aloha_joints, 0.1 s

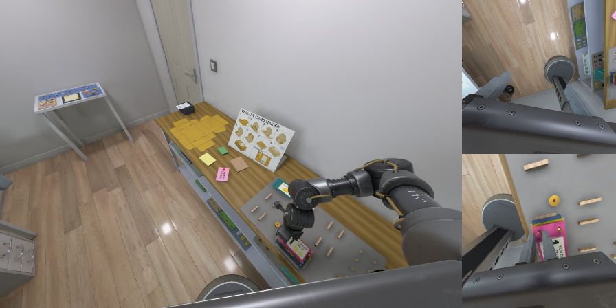R joints 61 42 -107 122 -69 -37 -47, 311 -263 99, 0 0 -100, 55 -83 0, 15. L joints -1 134 11 122 -71 41 134, 349 468 570, 0 0 -100, 0 -100 0, 110. Torso joints 923. Base. Head -7 46. Camera 130 -10 821, 69 -9 -72, -12 -99 0
[-0.013, 2.335, 0.200, 2.121, -1.231, 0.718, 2.336, 1.00, 1.063, 0.730, -1.862, 2.125, -1.203, -0.648, -0.828, 0.13, 0.923, 0.000, 0.000, 0.000, -0.124, 0.802]

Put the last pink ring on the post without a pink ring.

[-0.012, 2.335, 0.201, 2.123, -1.231, 0.719, 2.337, 1.00, 1.052, 0.734, -1.862, 2.116, -1.191, -0.655, -0.845, 0.11, 0.923, 0.000, 0.000, 0.000, -0.123, 0.802]
